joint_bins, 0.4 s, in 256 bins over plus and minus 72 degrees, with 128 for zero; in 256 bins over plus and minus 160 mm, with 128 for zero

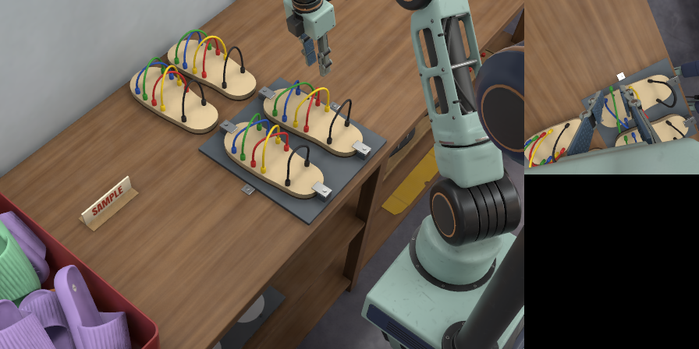R joints 33 41 15 84 -25 60 -87, 524 -271 136, -9 -17 -98, -98 20 6, 36. Torso joints 353. Base. Camera -82 661 1191, 38 -46 -80, -77 -64 0

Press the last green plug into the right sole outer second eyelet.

113 128 117 136 112 122 153 67 128 128 128 128
